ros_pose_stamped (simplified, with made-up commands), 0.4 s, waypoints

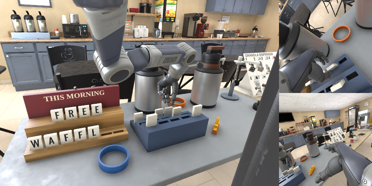R 299 -306 1049, 52 62 -58, 85 -45 28, 96, tips 15 -12 123, 21 106 124, 4 106 125, -13 107 122, -28 104 102. L 554 67 851, -24 -4 -97, -83 -50 23, 30, tips 15 -24 124, 24 -69 125, 6 -69 125, -10 -40 66, -21 -39 59. Base. Camera -141 107 1173, 91 14 -39, 16 -99 2
right_pose: {position: {x: 0.2988, y: -0.3057, z: 1.0487}, orientation: {x: -0.728, y: -0.510, z: -0.443, w: 0.118}}
right_gripper: {position: 0.0960}
right_thumb: {thumb_x: 0.0149, thumb_y: -0.0120, thumb_z: 0.1231}
right_index: {index_x: 0.0211, index_y: 0.1056, index_z: 0.1242}
right_middle: {middle_x: 0.0039, middle_y: 0.1063, middle_z: 0.1253}
right_ring: {ring_x: -0.0126, ring_y: 0.1067, ring_z: 0.1216}
right_little: {little_x: -0.0282, little_y: 0.1044, little_z: 0.1022}
left_pose: {position: {x: 0.5535, y: 0.0675, z: 0.8506}, orientation: {x: 0.861, y: -0.492, z: -0.097, w: 0.078}}
left_gripper: {position: 0.0300}
left_thumb: {thumb_x: 0.0152, thumb_y: -0.0240, thumb_z: 0.1243}
left_index: {index_x: 0.0242, index_y: -0.0690, index_z: 0.1253}
left_middle: {middle_x: 0.0062, middle_y: -0.0691, middle_z: 0.1248}
left_ring: {ring_x: -0.0097, ring_y: -0.0403, ring_z: 0.0661}
left_little: {little_x: -0.0214, little_y: -0.0385, little_z: 0.0592}
base: {forward: 0.0000, left: 0.0000, turn_left: 0.000}

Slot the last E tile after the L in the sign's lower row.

right_pose: {position: {x: 0.2987, y: -0.3054, z: 1.0488}, orientation: {x: -0.728, y: -0.510, z: -0.443, w: 0.117}}
left_pose: {position: {x: 0.5540, y: 0.0680, z: 0.8459}, orientation: {x: 0.867, y: -0.484, z: -0.094, w: 0.076}}
left_thumb: {thumb_x: 0.0154, thumb_y: -0.0241, thumb_z: 0.1243}
left_middle: {middle_x: 0.0062, middle_y: -0.0692, middle_z: 0.1248}
left_ring: {ring_x: -0.0097, ring_y: -0.0403, ring_z: 0.0663}
left_little: {little_x: -0.0216, little_y: -0.0387, little_z: 0.0598}
base: {forward: 0.0001, left: 0.0000, turn_left: 0.000}
